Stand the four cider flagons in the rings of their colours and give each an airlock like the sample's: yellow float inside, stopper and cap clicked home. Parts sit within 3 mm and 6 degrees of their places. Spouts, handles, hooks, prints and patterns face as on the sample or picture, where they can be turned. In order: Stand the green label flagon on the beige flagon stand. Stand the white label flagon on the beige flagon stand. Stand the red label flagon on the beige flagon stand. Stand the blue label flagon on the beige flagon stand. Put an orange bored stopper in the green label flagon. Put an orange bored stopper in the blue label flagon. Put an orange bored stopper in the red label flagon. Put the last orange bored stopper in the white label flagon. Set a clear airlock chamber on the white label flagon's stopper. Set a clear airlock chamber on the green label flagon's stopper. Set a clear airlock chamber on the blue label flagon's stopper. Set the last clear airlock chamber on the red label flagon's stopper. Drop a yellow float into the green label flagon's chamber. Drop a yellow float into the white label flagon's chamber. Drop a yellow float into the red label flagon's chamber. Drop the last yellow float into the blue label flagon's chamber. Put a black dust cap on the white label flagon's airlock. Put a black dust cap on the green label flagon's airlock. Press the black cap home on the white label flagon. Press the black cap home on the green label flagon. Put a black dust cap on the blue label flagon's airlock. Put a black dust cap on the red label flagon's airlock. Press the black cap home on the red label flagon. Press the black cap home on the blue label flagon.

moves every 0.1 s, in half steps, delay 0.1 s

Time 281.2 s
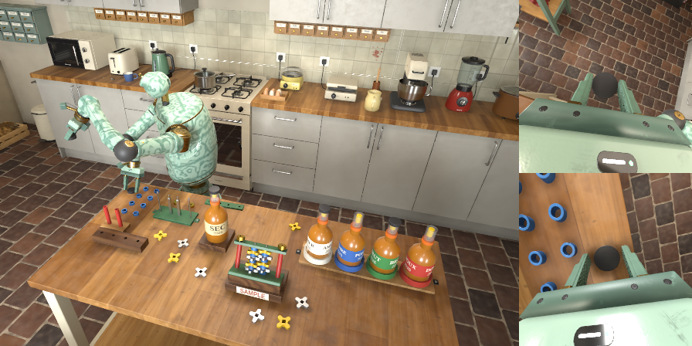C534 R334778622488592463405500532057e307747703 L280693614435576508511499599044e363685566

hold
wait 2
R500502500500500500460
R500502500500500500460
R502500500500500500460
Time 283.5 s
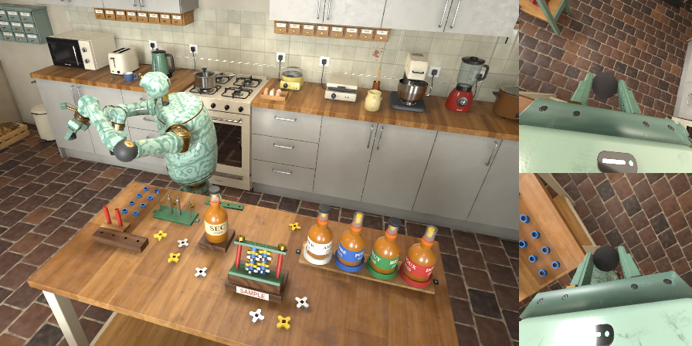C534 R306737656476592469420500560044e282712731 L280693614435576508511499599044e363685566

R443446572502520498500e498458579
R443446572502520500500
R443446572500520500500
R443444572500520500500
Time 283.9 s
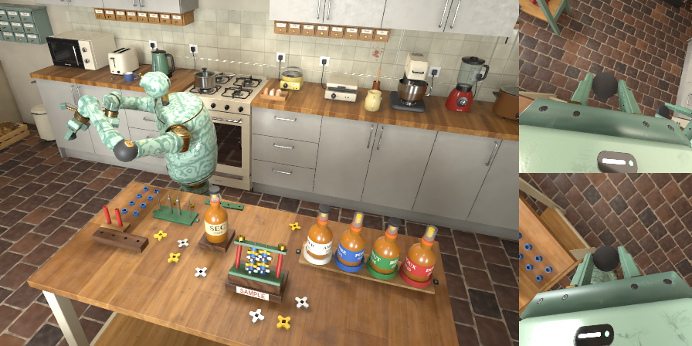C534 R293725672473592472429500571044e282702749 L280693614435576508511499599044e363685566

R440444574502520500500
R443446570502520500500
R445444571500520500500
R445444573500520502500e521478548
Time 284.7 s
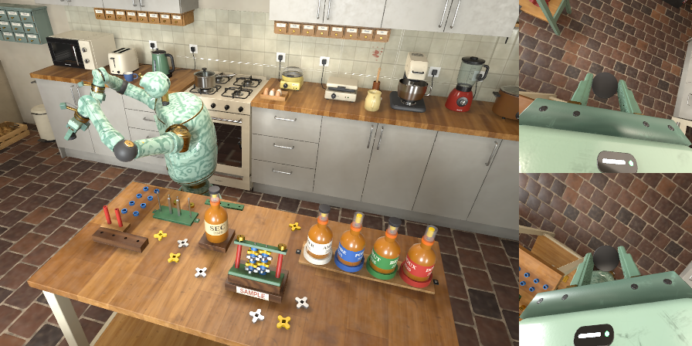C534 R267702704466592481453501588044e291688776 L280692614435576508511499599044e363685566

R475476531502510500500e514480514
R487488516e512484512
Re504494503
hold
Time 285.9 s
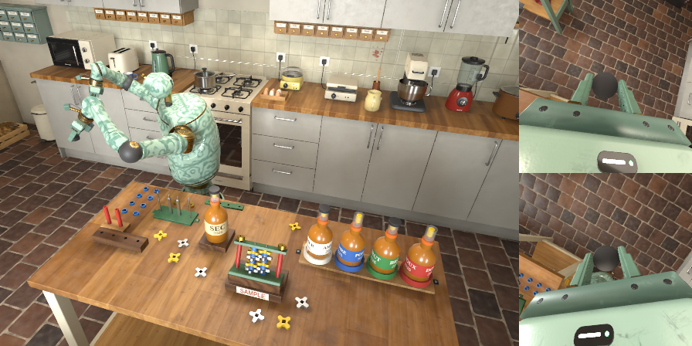C534 R266696707465592484458500591044e298684776 L286693610435576507509499600044e370685564

B472524512
B468527514
B465530516
B462532517
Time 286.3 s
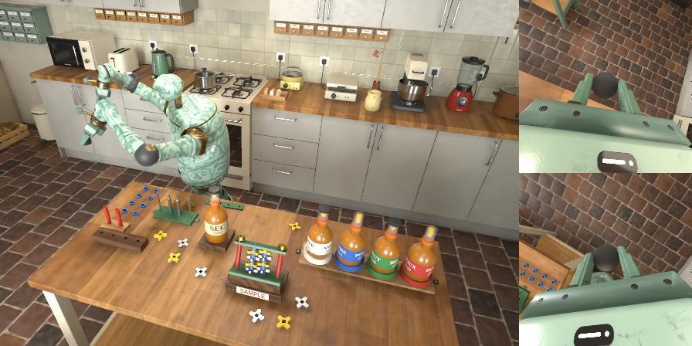C534 R281696697466592482455500589044e311684767 L305693601435576504506499600044e391685557

B459534518
B457536519
B457536519
B455537519
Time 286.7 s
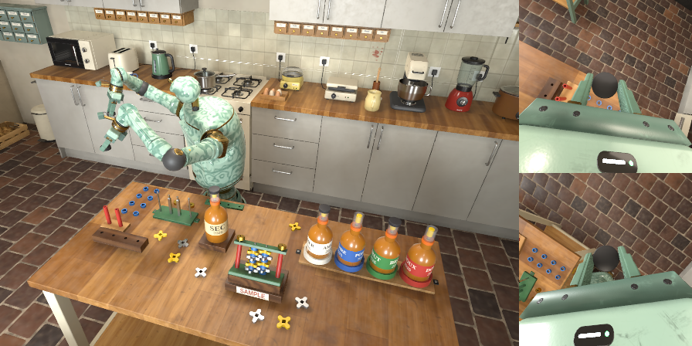C534 R304696683467592480450500586044e329684754 L333693588435576501500499600044e421685550

B454538520
B454539521
B454539521
B455538520
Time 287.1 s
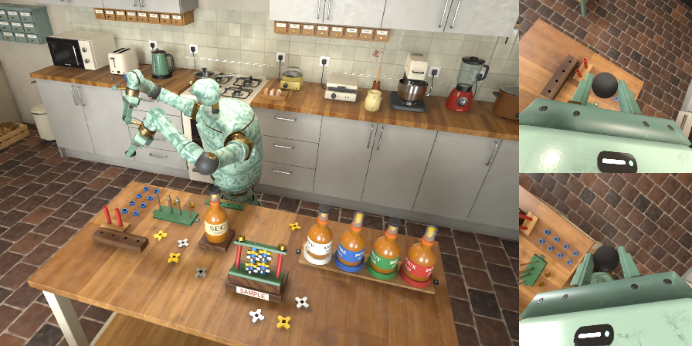C534 R330696669468592478445500583044e351684742 L365692576435576497494499600044e454685543

B457537519
B458535518
B460533517
B463531517
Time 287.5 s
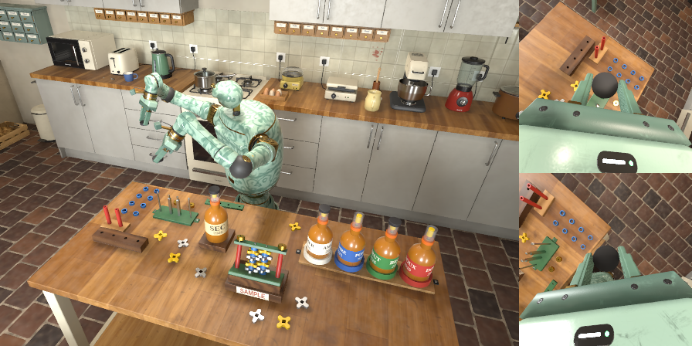C534 R356696656469592477440500580044e372684730 L396693566435576493488499599044e488685539

B466529515
B469526514
B474522512
B477520510
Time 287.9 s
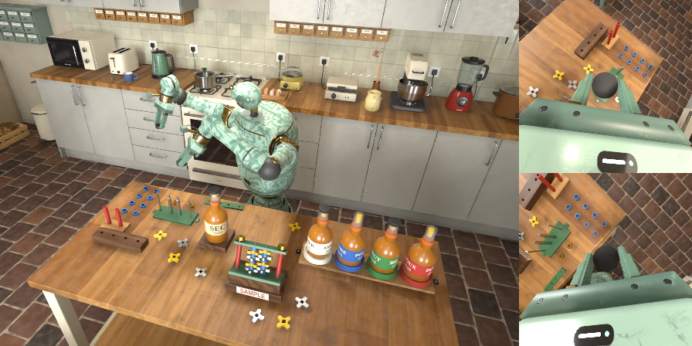C534 R377696648470592475436500577044e390684723 L422692560436576490483499599044e515685537

B481517508
B485513507
B490508505
B494505502
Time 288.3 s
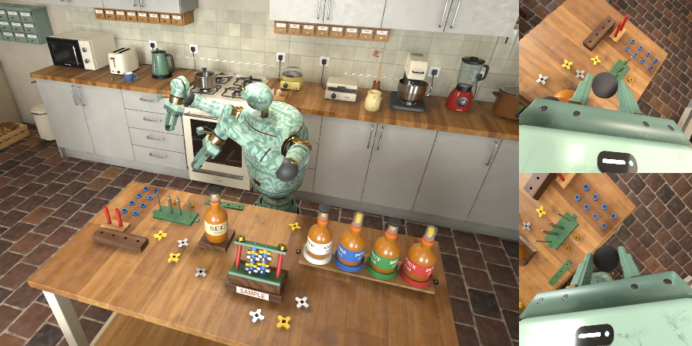C534 R390696643471592474434500575044e400684719 L437692556436576488481499598044e530685536

B498503501
B499504505
B498509510
B496516515
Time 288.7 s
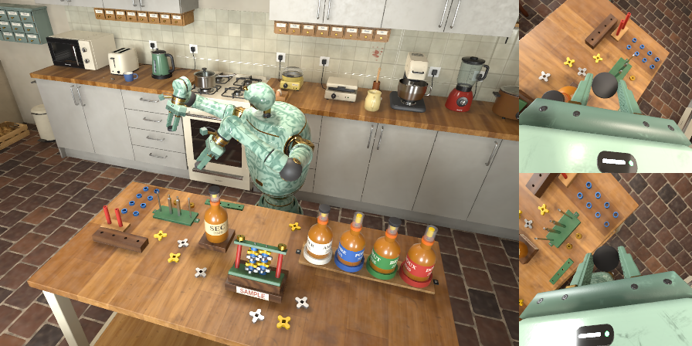C534 R392696642471592474433500575044e402684717 L439692556436576487480499598044e534685535

B495521521
B493526526
B492531531
B491535535
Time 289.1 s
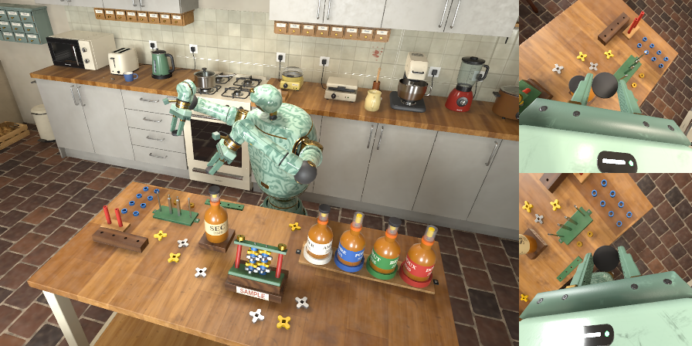C534 R400696630473592473429500571044e407684703 L452692546437576484475499597044e549685530

B489539540
B487544544
B487547547
B486550550
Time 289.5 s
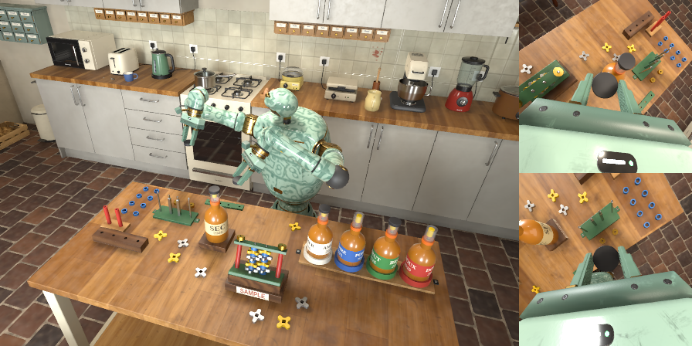C534 R422696602477592469421500561044e419684678 L485693526440576476462499593044e581685523

B485552553
B484554554
B484555555
B483557557
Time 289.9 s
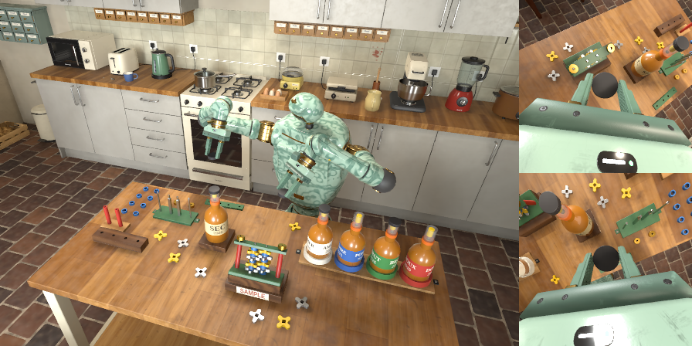C534 R455696572482592466412500547044e440684647 L529693507444576467448499585044e624685520

B484556557
B483557557
B483556557
B484554555
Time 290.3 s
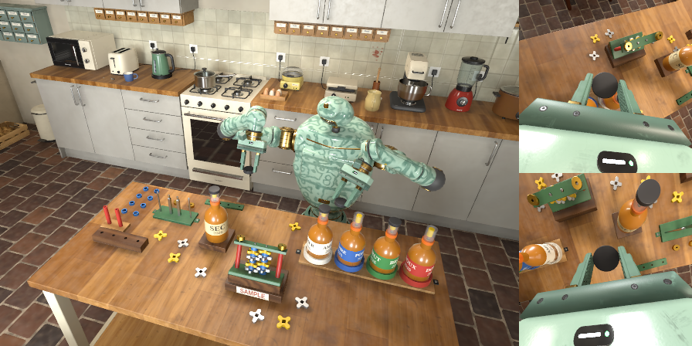C534 R496696546488592463405500531044e468684616 L581693495451576457434499575044e672685524

B485552553
B486550550
B487548548
B487544545
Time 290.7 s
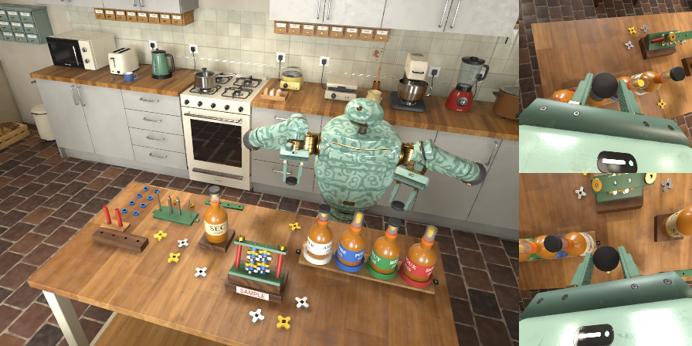C534 R539696528494592462401500515044e499684593 L631693492459576450422499563044e716685536

B488541541
B490538538
B491533533
B492528528
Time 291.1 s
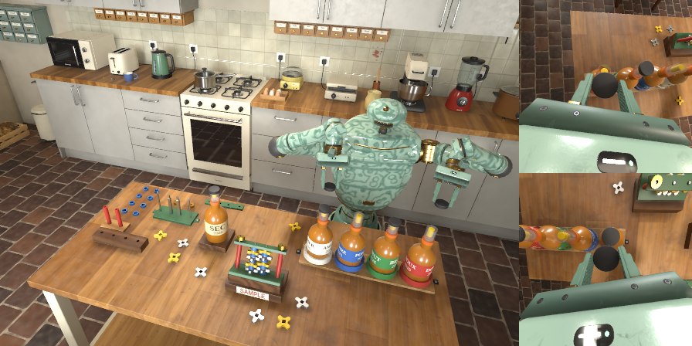C534 R574696520499592461400500502044e526684578 L670692496466576444415499552044e748685550

B494523523
B496519519
B497513514
B498508508
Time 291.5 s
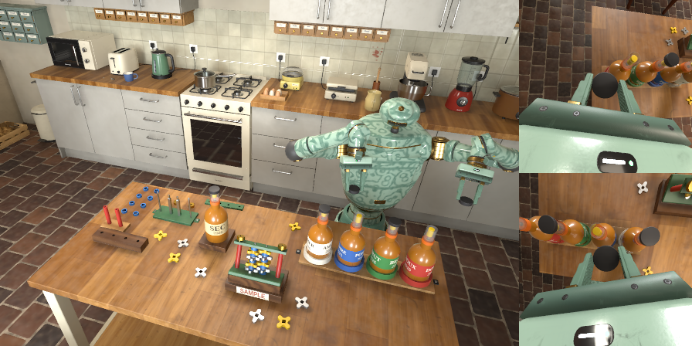C534 R595696517502592461400500494044e542684571 L692692500470576442411499545044e766685561

hold
hold
hold
hold
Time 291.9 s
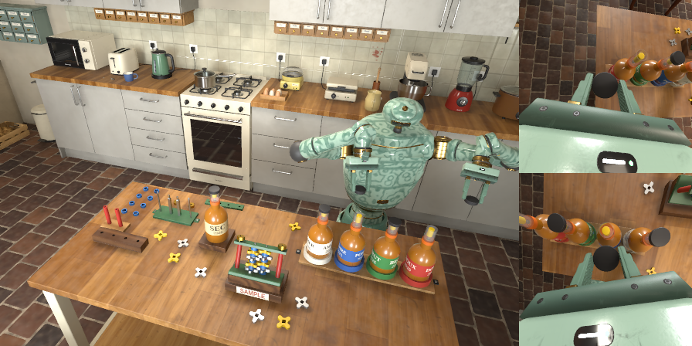C534 R598696516503592462400500493044e545684570 L696692501471576442410499544044e769685563

hold
R499520496500506500500 L486504500
R496540487500512500500 L470512497
R494546485500512500500 L451522493
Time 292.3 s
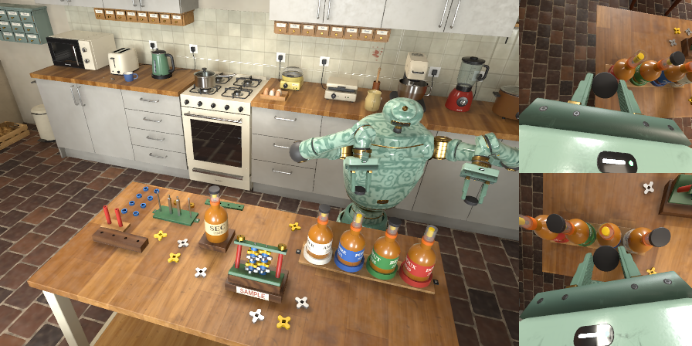C534 R598698516502592462400500495044e545685570 L695693501471576442410499544044e768685562

R496542487498510500500 L437526490
R497524493498506500500 L425528489
R498506500500502500500 L421532488500502500500
L425532491
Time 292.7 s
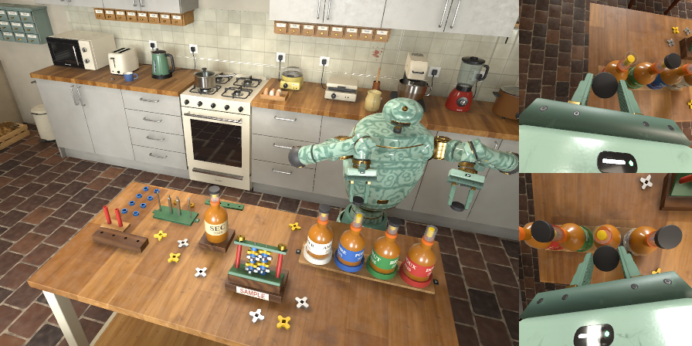C534 R597706513499592461400500502044e544690569 L684698499471576442410499544044e759686556

L434526492
L450520495
L468512495
L484506500
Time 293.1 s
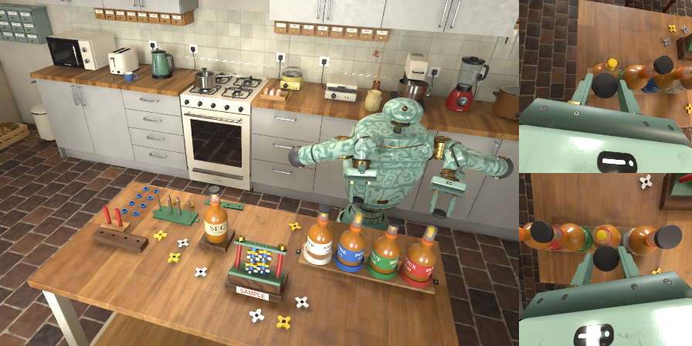C534 R597706513499592461400500503044e544690569 L667705496471576442410500544044e748687551

hold
hold
hold
hold
R501500496494500501500 L499498496493500503500
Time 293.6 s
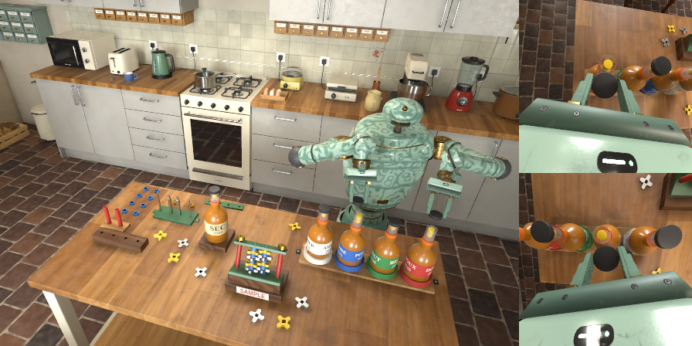C534 R597706513499592461400500502044e544690569 L665706495471576442411499545044e746688550

R501500490486500500500 L495500491487500506500
R502502488478500499500 L492500489482500509500
R502502486474500500500 L490498484478500511500
R502502484473500502500 L490498484476500511500
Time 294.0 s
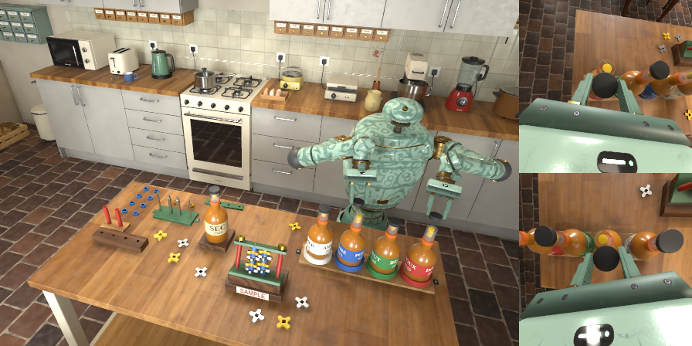C534 R597707511499588452400500503044e543693570 L664706493468570436410500545044e747691550

R502502484476498500500 L490500484476500511500
R502502486474498500500 L490500484476500513500
R502502486476500500500 L490500484478500511500
R502508484480500501500 L490506484482500509500
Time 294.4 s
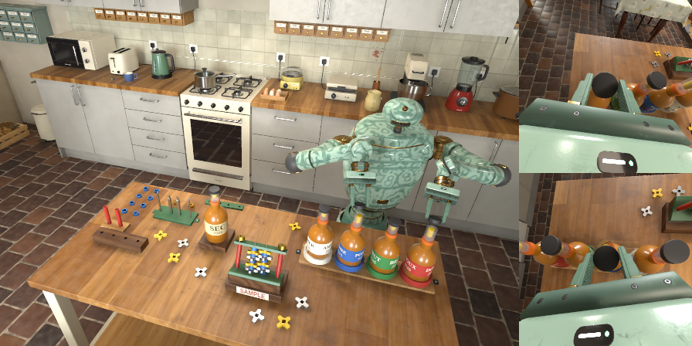C534 R598708507499577436400500502044e541699571 L661706489463554425410500545044e749697550

R500514484488500500500 L492512485489500506500
R500512488494500499500 L494512489
R501508494 L497508495
R501504494 L497504493498500500500
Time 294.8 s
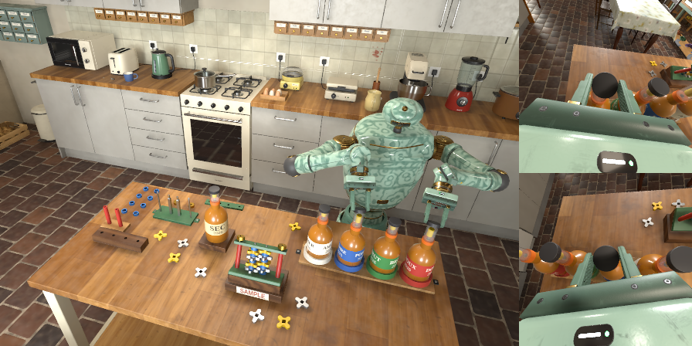C534 R598710503498570429400500503044e540703572 L660708486460545420411500545044e749703549

R500502488 L494502489
R500504490502500500500 L495506493502500498500
R501508496506500499500 L498508498507500497500
R502510498518500499500 L500508498515500492500
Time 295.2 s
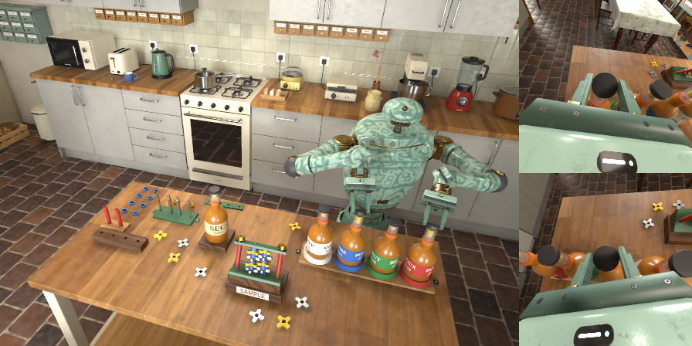C534 R597711502498570429400500503044e541704571 L659709484460545420411501545044e748703549

R500508498528500500500 L500506498526500488500
R500506498533500499500 L500506498531500484500
R500504498535500497500 L500504500531500484500
R502504500533500499500 L500502502529500484500
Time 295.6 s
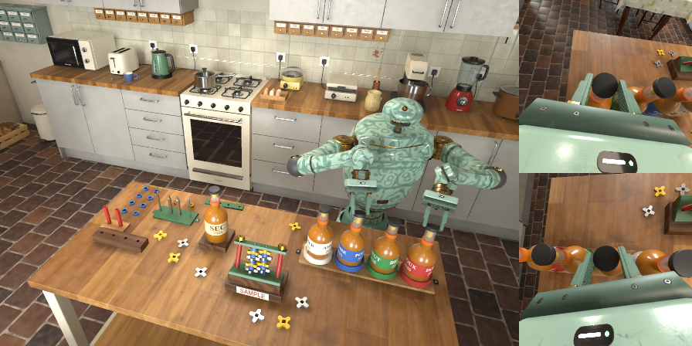C534 R597713501498582443400500503044e544700568 L659711484465561429411500545044e743698548

R502502502526500500500 L502502502524500487500
R500498502516500498500 L502500502515500492500
R500498502
L500498502
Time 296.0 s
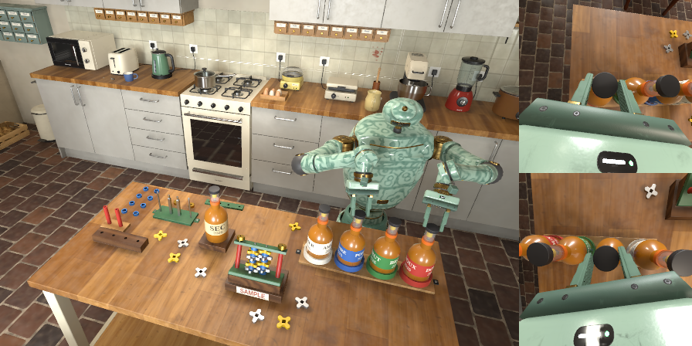C534 R598714501500592461400501503044e548696564 L659712484471576442411500545044e737691547

hold
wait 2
R502500502 L500500502
R502504502500500500518 L500502502500500500518
hold
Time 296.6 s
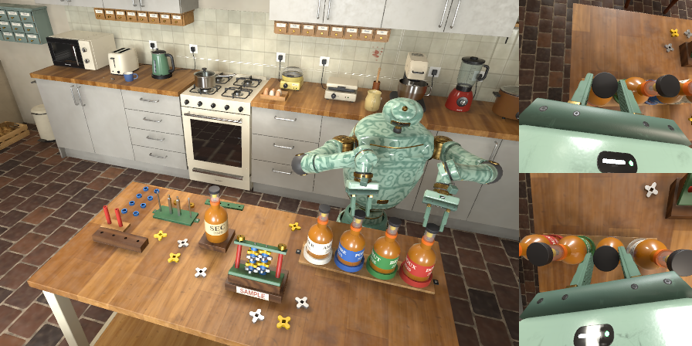C534 R597714501500592461400501503044e548696564 L658712484471576442411500545044e737691547

hold
L502500500
R500496502 L502498500
R500486500 L500486502
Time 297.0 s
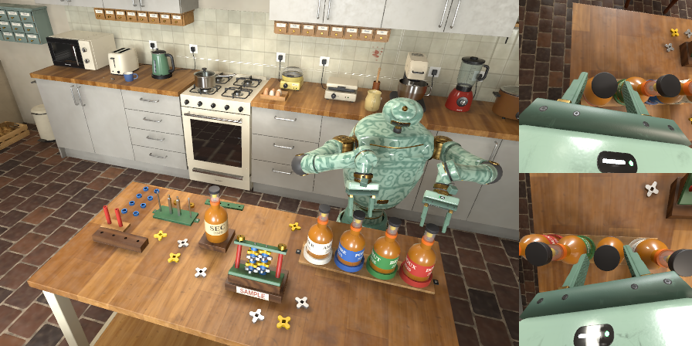C534 R598714501500592461400501503062e548696564 L659712484471576442411500545062e737691547

R500476500 L500476502
R500478502 L500478502
R500486502 L500484502
R500494502 L500492500
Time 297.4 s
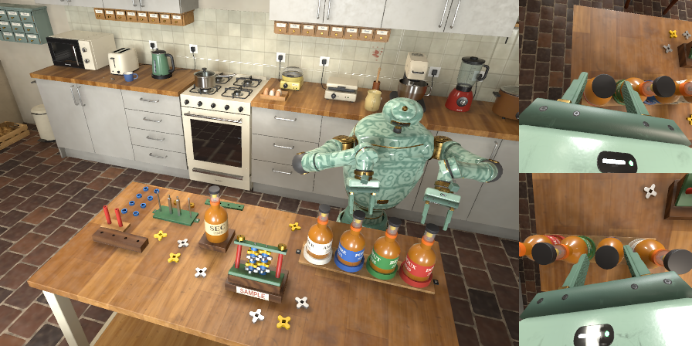C534 R598711501500592461400501503062e548694564 L659709484471576442411500545062e736689547

L500496500
hold
R500498500500500500460 L500498502500500500460
hold
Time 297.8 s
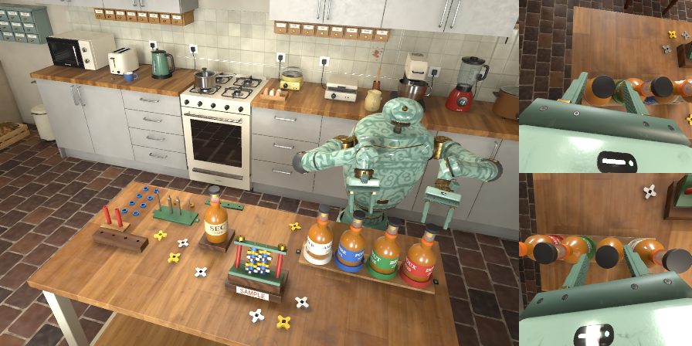C534 R597710501500592461400501503062e548693564 L659708484471576442411500545062e736689548

hold
R502498502
R502500502 L502500502
R500506502 L502506502
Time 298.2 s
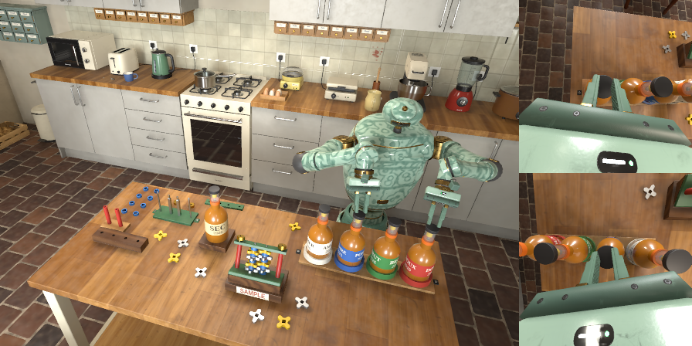C534 R598710501500592461400501503022e549693564 L658708484471576442411500545022e736689547

R500512502 L500514500
R500510502
L500504502
hold
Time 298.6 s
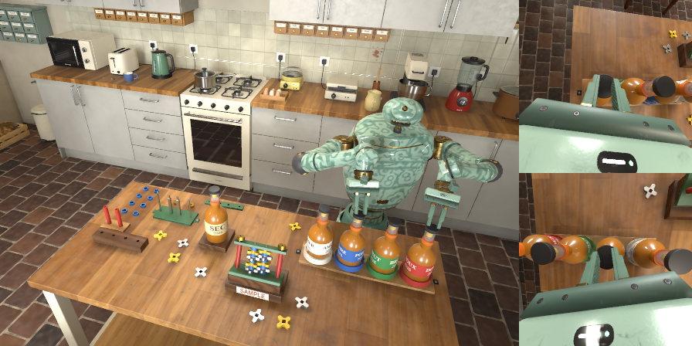C534 R597712501500592461400501503022e548694564 L659709484471576442411500545022e736690547

hold
R500512498 L500514500
R501522496 L498524498
R501528496502500500500 L498528498
R501530494 L497532495
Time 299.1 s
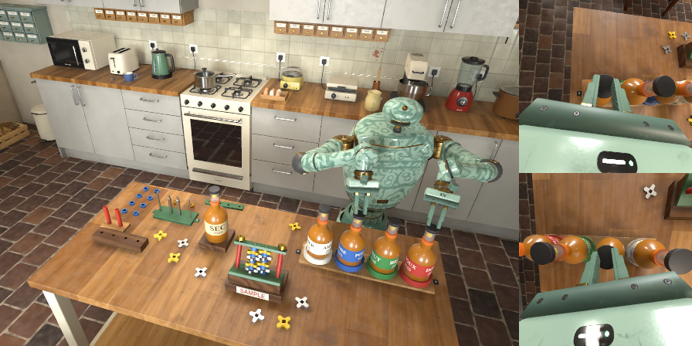C534 R597712502499592460400501503022e548695564 L659710484471575441411501545022e737690547

hold
hold
hold
R501534492
R501538492
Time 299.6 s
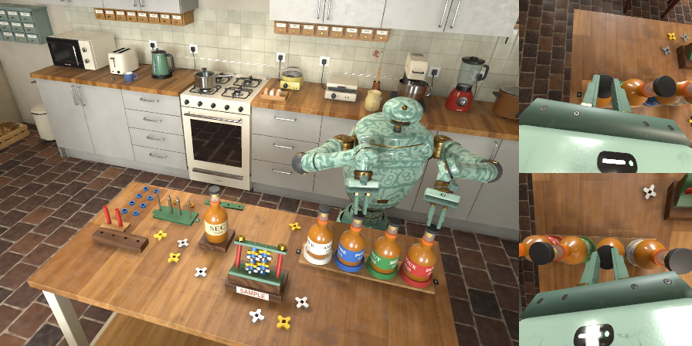C534 R597712502499591459400500503022e548696564 L659710484470574440411501545022e737691547

hold
hold
hold
R501524494 L498518498
R501510496 L498504500
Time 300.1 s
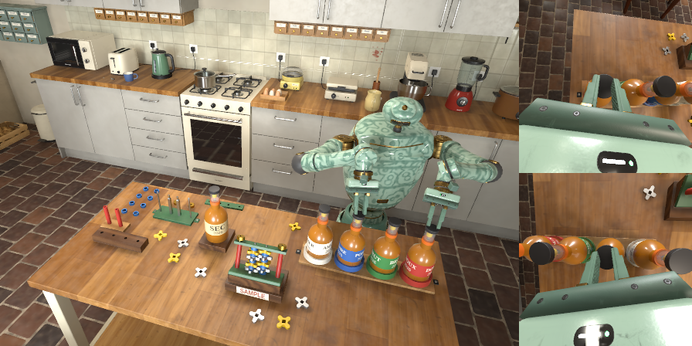C534 R597712502499591459400500503022e548696564 L659710484470574440411501545022e737691547

R502492498 L498486500
R502472500502500500538 L500464502502500500538
R500450510 L504446511
R501442520 L511444522
